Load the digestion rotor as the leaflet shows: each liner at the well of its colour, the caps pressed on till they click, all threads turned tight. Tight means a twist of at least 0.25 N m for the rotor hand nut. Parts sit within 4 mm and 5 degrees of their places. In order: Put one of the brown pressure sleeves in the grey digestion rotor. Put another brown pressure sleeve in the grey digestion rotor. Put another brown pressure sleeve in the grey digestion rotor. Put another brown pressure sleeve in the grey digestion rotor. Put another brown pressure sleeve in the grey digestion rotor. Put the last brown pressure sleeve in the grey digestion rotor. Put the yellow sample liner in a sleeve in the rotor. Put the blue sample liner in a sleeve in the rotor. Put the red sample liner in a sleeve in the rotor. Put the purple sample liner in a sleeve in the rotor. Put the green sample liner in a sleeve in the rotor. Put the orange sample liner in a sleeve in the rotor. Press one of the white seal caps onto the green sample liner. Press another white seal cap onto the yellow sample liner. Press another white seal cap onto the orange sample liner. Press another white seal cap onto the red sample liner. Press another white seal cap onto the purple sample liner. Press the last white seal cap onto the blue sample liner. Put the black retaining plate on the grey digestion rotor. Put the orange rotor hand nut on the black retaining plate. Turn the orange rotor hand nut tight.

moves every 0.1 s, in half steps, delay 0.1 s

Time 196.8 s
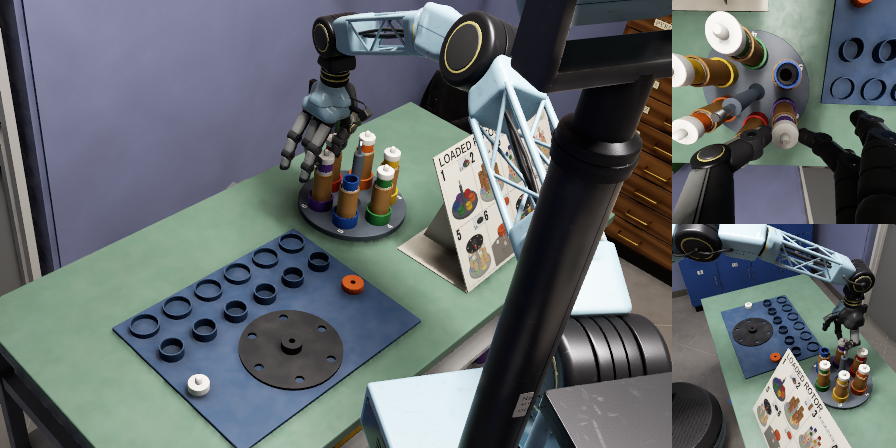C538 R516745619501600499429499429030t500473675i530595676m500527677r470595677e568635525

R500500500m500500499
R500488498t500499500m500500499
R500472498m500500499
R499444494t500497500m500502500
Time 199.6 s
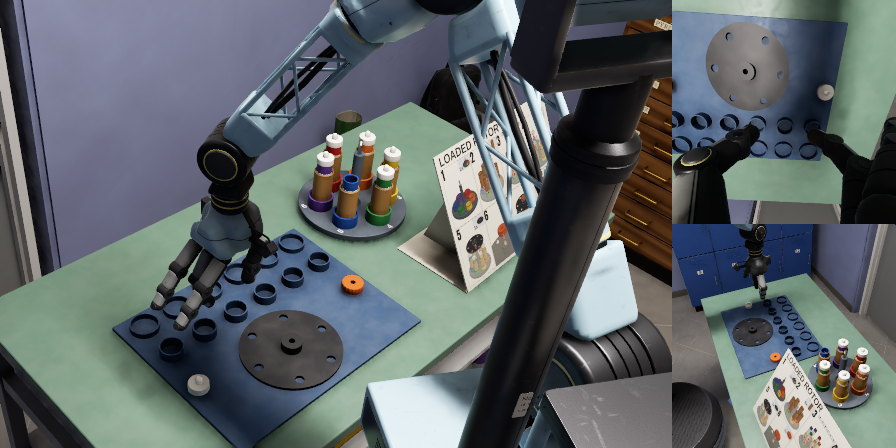C538 R473743504500600500431500428064t500455676i530625657m500542678r470624657e543584482

R463526402500498500500
R468550416
R476570437
R487574465
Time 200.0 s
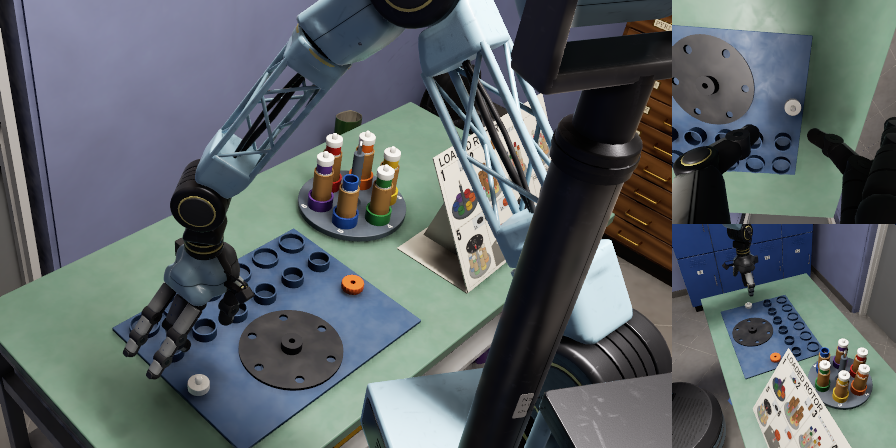C538 R466751485500600500432501427064t500455676i530625657m500542678r470625657e532585474

R495564485
R502546498
R502530500
R502518502
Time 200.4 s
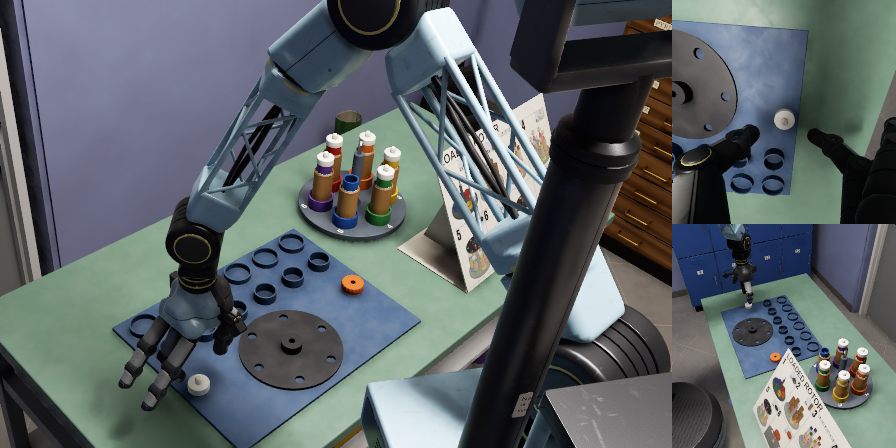C538 R465763482501600500432500427065t500455676i530625657m500542678r470625657e522593475

R500510500
hold
hold
hold
R500512500t500503500m500496500
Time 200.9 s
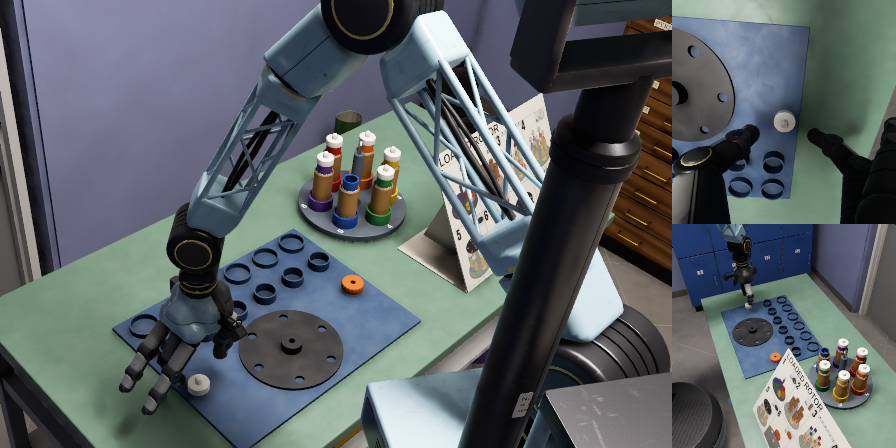C538 R465765482500600500432500427065t500455676i530625657m500542678r470625657e520595475

R500524500t500505500m500495500
R498538498m500495500
R498542500t500505500m500495500
R500538500t500505500m500495500
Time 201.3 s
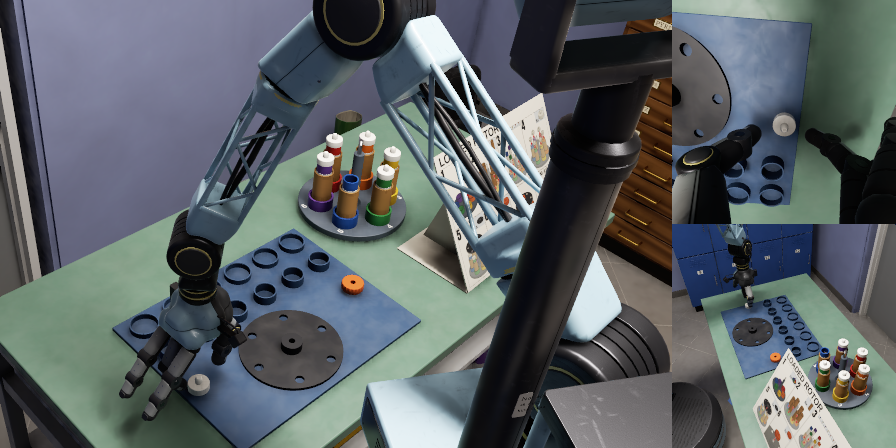C538 R464770481500600500432500427057t500458676i530625657m500539678r470625657e517598476

R500528500t500505500m500495500
R502518500t500505500m500495500
R502512500t500505500m500495500
Rt500505500m500495500
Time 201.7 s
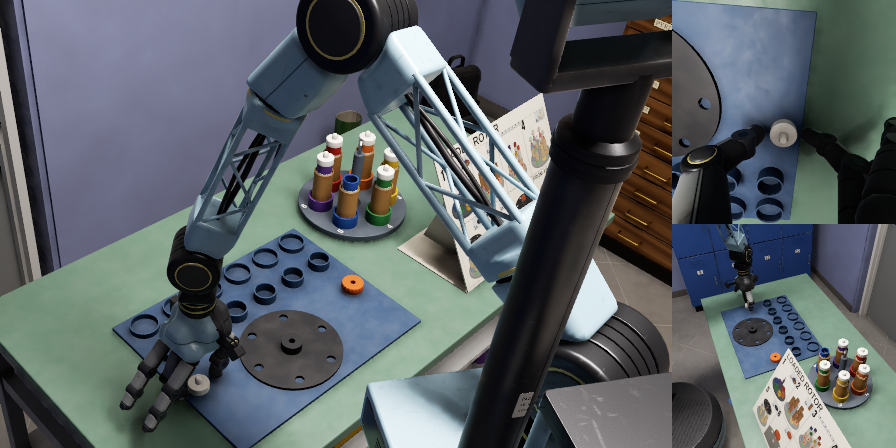C538 R464777481500600500432500427047t500463676i530625657m500533678r470625657e513603476

Rt500505500m500495500
Rt500505500m500495500
Rt500505500m500495500
R500500500t500505500m500495500
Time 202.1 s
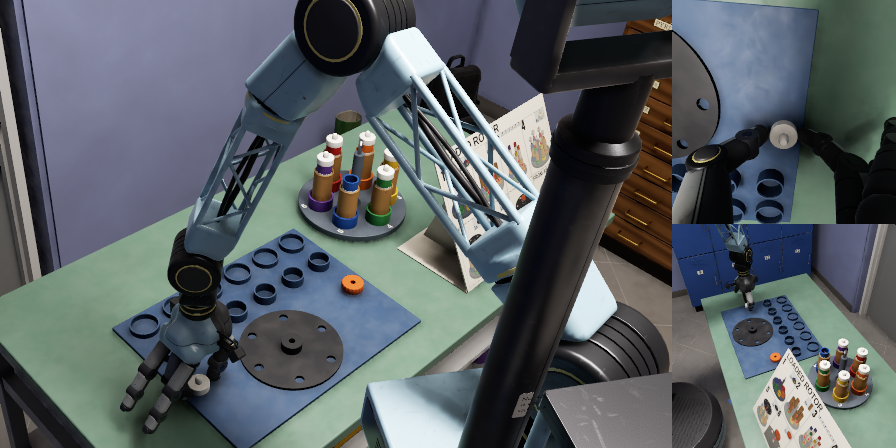C538 R464777481500600500432500427036t500468676i530625657m500528678r470625657e513603476

Rt500504499i500499501m500493498r500499501
R500498500t500514496i500495504m500478492r500496504
R500486500t500523491i500493506m500464483r500493506
R502470500t500526490i500493506m500461481r500493506
R504446502t500527489i500492506m500461481r500492506
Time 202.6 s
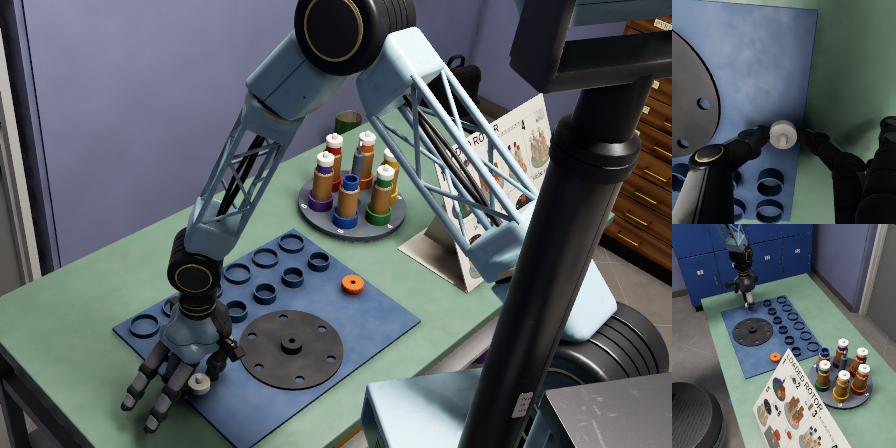C538 R464776481500600500432500427031t500471676i530621660m500525678r470622660e513603476

R505426509i500492506r500492506
R515416532t500526490i500492506r500492506
R529422553i500492505r500492505
R541440574i500492505m500460481r500492505
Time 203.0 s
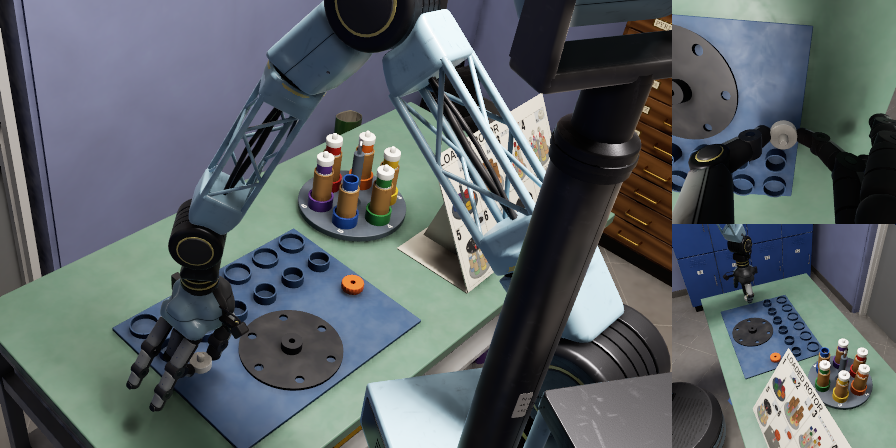C538 R466762484500600500432500427030t500472675i530612667m500525678r470612667e523593476

R548456587i500493505r500492505
R549466593i500492504r500492505
R549470593i500495503r500492504
R551472595i500500499r500495502
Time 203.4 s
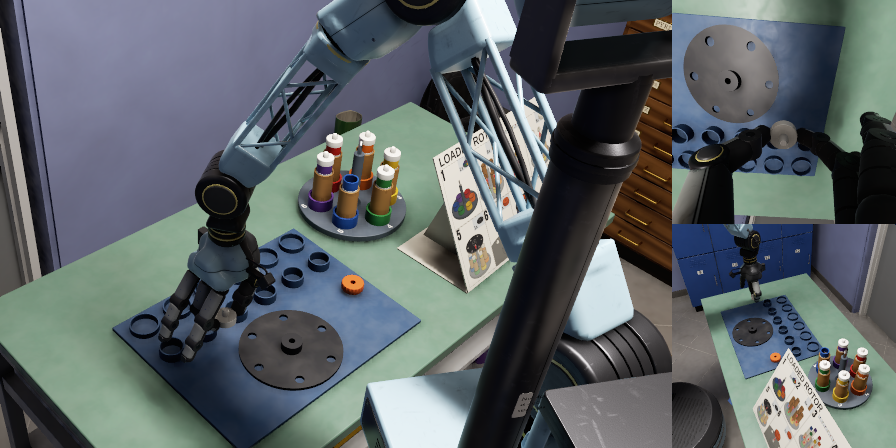C538 R475752501500600500432500427030t500472675i530604673m500525678r470603672e539588483

R551472595i500498501r500497501
R551472593r500496501
R551472593500500500500
R549472593
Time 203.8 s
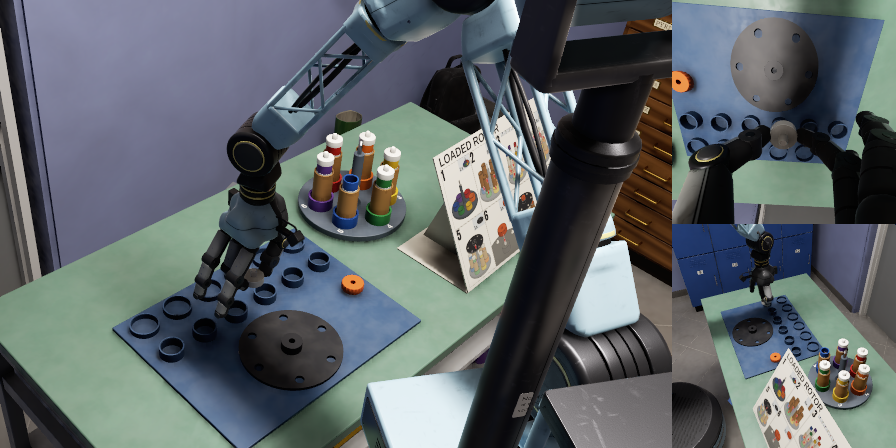C538 R485746521500600500432500427030t500472675i530600674m500525678r470597675e552587490

R551472593
R551472595500500500500
R549472595
R549472593
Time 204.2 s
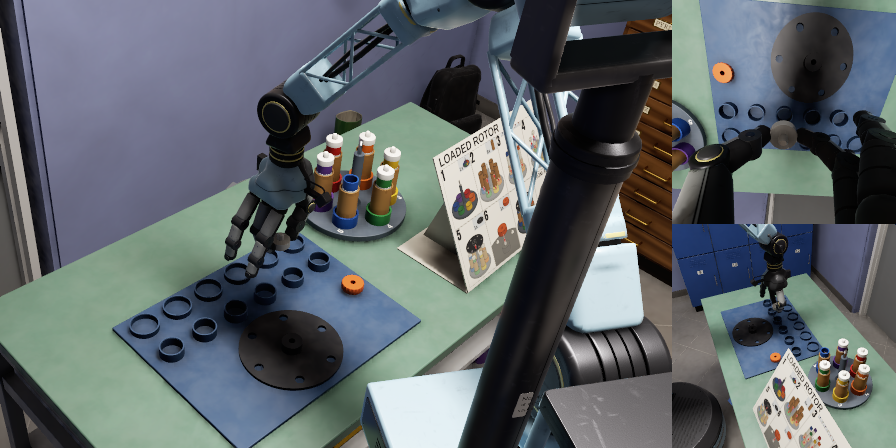C538 R496740541500600500432500427030t500472675i530599675m500525678r470594676e563588495

R551472593500500500500
R551472593
R551472593
R549472593
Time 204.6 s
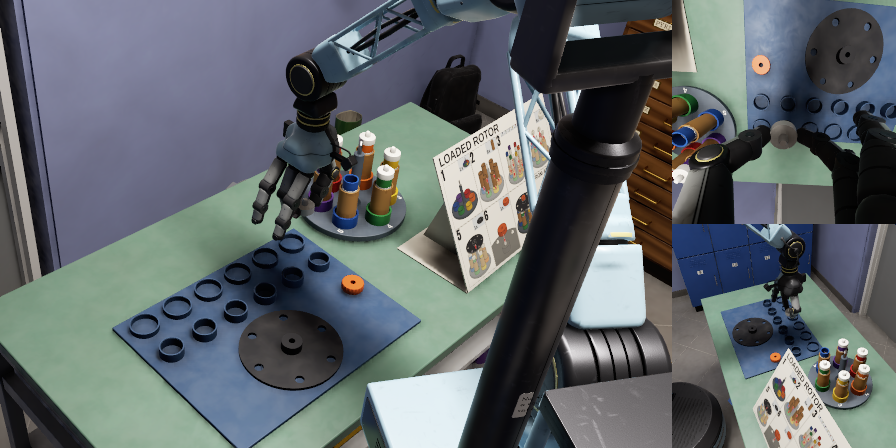C538 R506734561500600499432499426030t500472675i530598675m500525678r470594676e572591501

R549472593
R551472595500498500500
R551474593
R551476595
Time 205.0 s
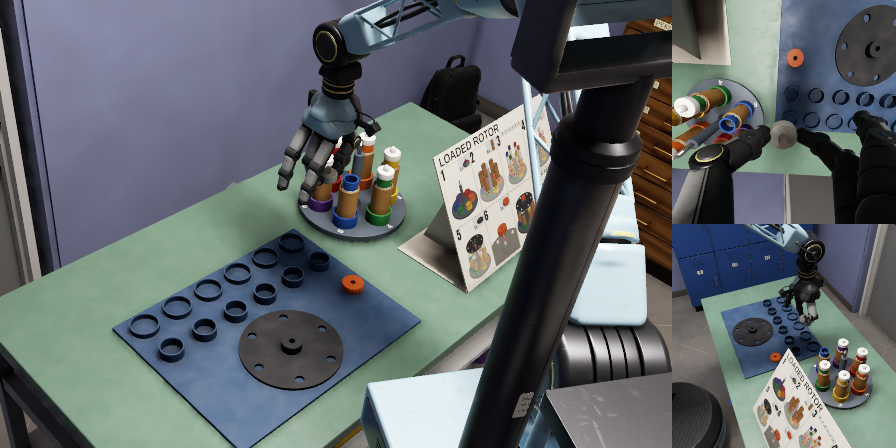C538 R517728581500600499433499426030t500472675i530598675m500525678r470594676e579597506

R549484591
R544514583
R536546568
R520564540
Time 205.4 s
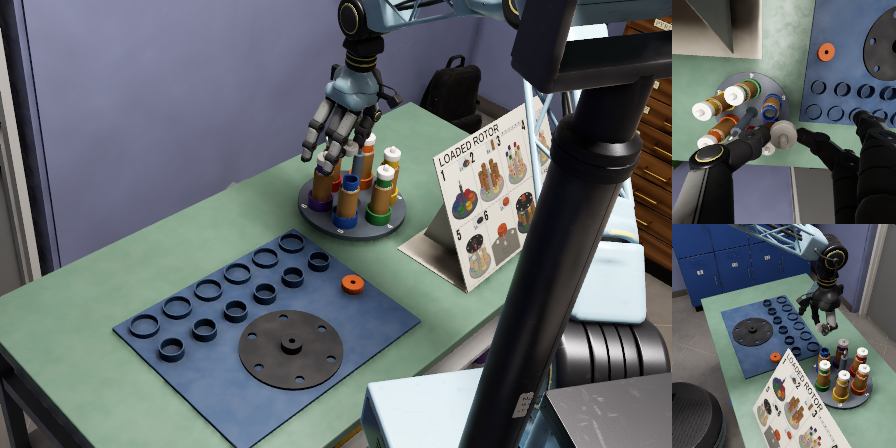C538 R527725600500600498433498426030t500472675i530598675m500525678r470594676e583606513

R507560515
R500544500
R500528498
R500518500
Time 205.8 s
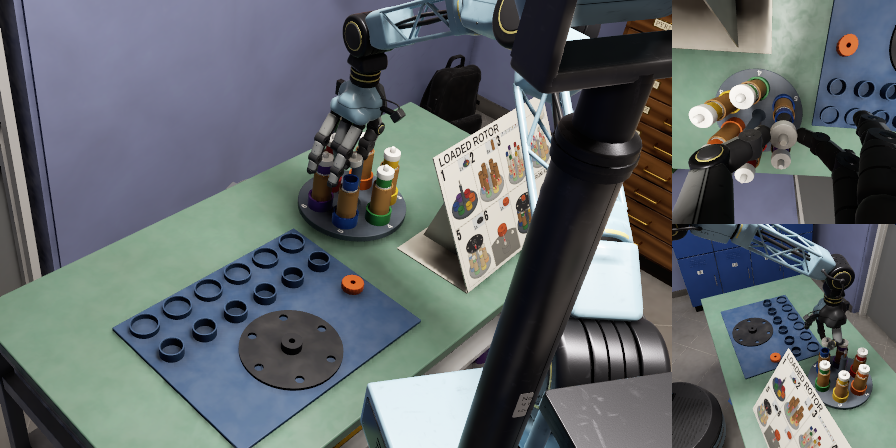C538 R529737606500600498433499426030t500472675i530598675m500525678r470594676e583615519

R500510500
R498504498
R500502498
hold
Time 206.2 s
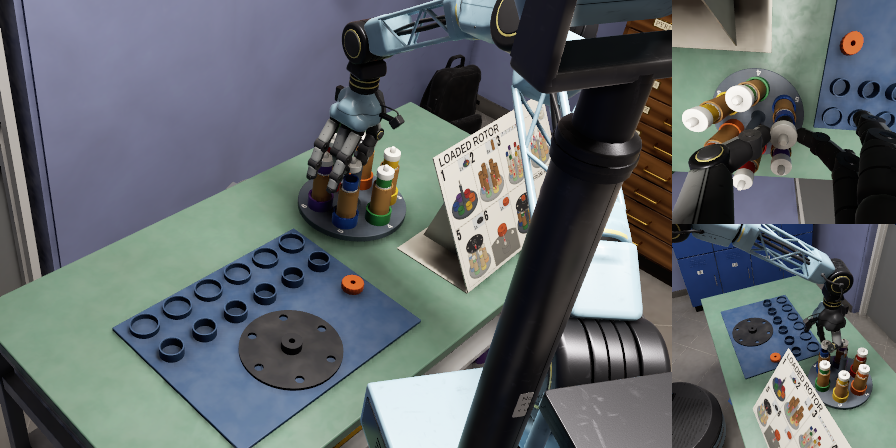C538 R529740606500600499433499426030t500472675i530598675m500525678r470594676e582616519

hold
R500506498
R498514496
R498520496498500500500
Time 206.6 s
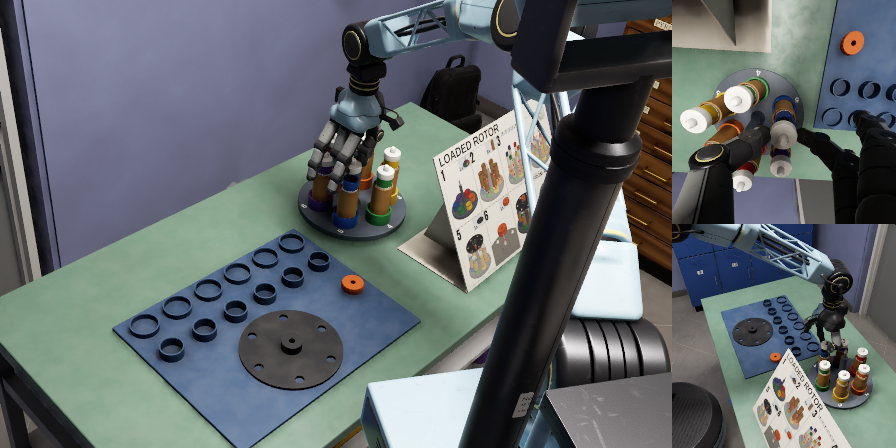C538 R530741605500600499433499426030t500472675i530598675m500525678r470594676e582616519

R500520498
R500520498
R500520498
R500524500
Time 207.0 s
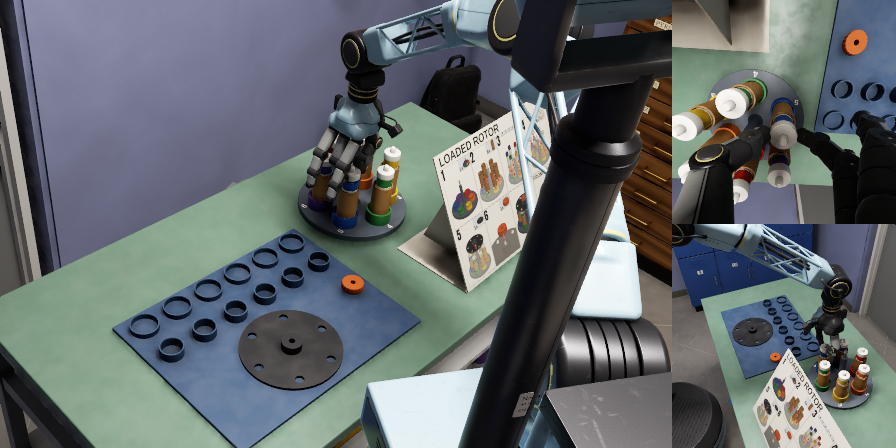C538 R529745605500600498433499426030t500472675i530598675m500525678r470594676e582618520

R500526500
R500530498
R500536498
R500534498
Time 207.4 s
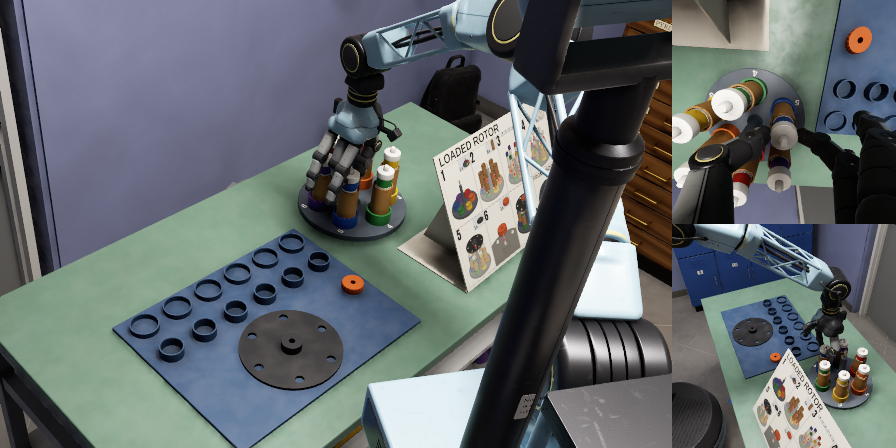C538 R529747605500600499433499426029t500472675i530598675m500525677r470594676e582620521

R500532498
R500520498
R500506498
R500496498
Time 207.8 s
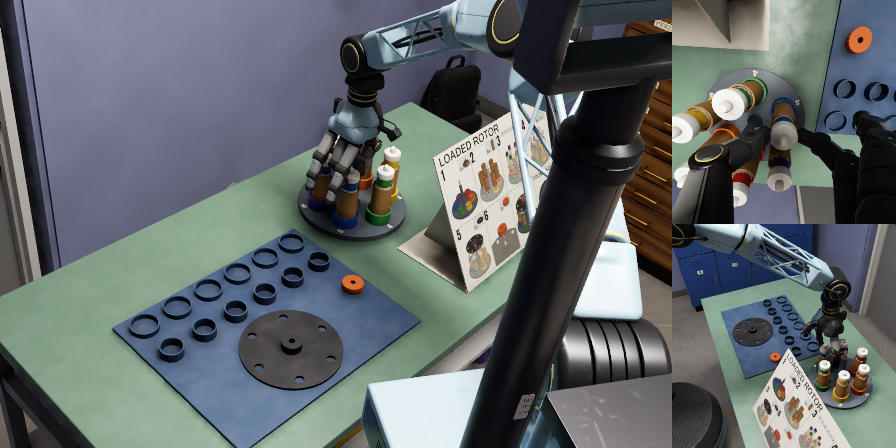C538 R529747605500600499433499426029t500472675i530598675m500525677r470594676e582620521

R500488498
R500488498
hold
R500498500
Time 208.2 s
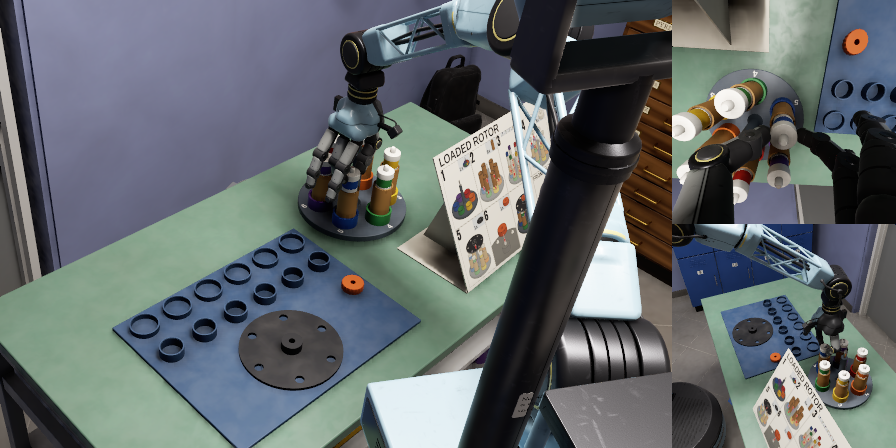C538 R529745605500600498433499426030t500472675i530598675m500525678r470594676e582618520

hold
hold
hold
R500506500t500513496m500479493
R500512500t500499500m500499500
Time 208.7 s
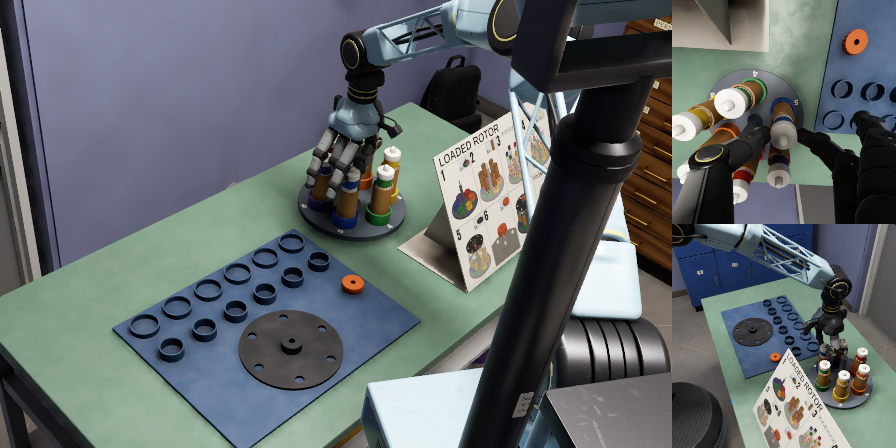C538 R529745605500600498433499426030t500472675i530598675m500525678r470594676e582618520

Rm500501500
R500500500t500499500
R500490500
R500472498t500499500i500502499m500501500r500502499
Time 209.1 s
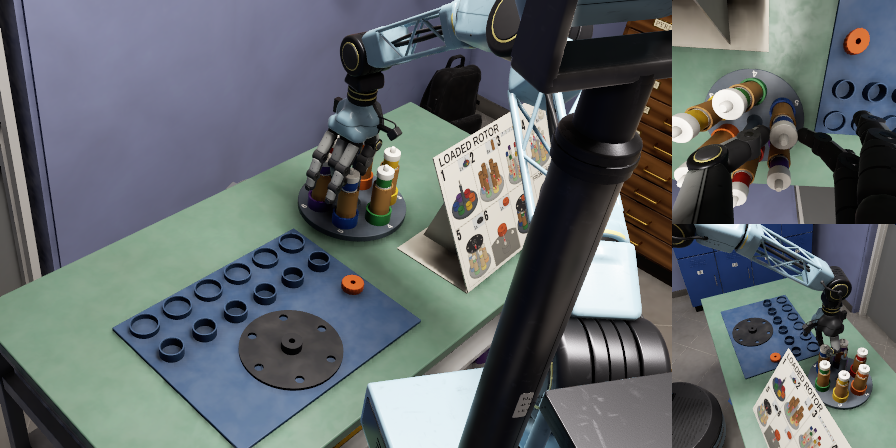C538 R529746605500600498433499426034t500470675i530598675m500527678r470594676e582619521

R499444494t500495500i500503498m500505500r500504498
R496426481t500489500i500514491m500510499r500514493
R489434453t500487501i500516490m500512500r500522487
R480458422t500487501i500516489m500512500r500520488
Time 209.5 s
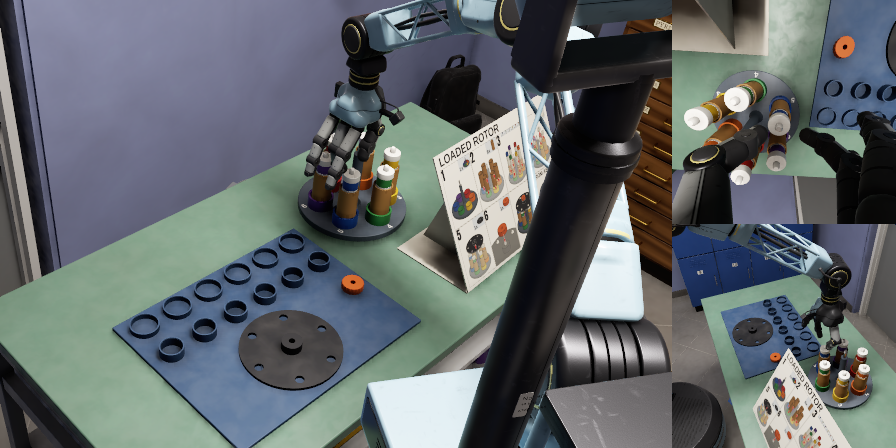C538 R529734602500600499433499426046t500464675i530605671m500533678r470602672e583613517

R474486401i500514490m500509500r500514491
R470504395500500500500t500496500i500510492r500509493
R470516395i500507494r500507495
R472518395500498500500m500501500e491460467
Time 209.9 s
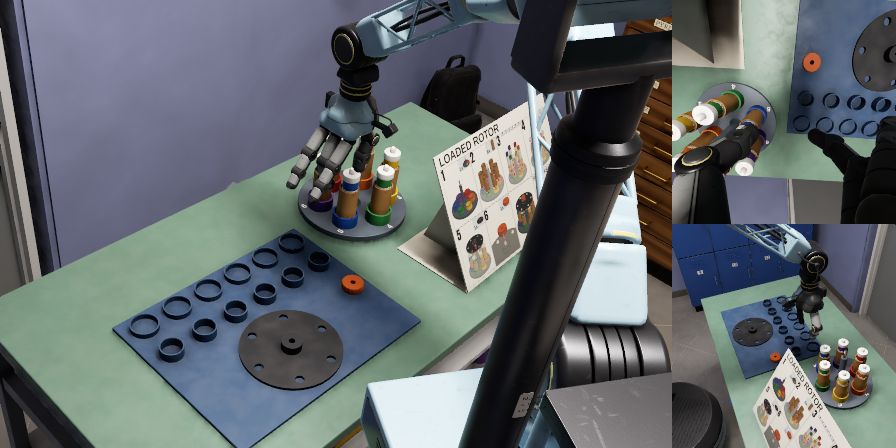C538 R523732582500600499433500426066t500454676i530623659m500544678r470620660e582599508

R472518395i500503497
R472518395i500503497r500501499
R470518395
R470518393
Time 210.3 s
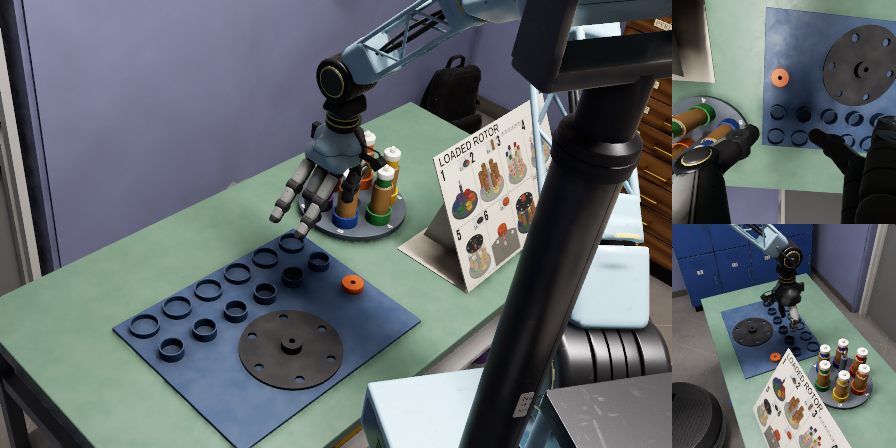C538 R517736560500600500433500425066t500454676i530621661m500544678r470624657e579590500

R472518393i500503497
R472518395500498500500
R472518395i500503497
R470518397i500503497
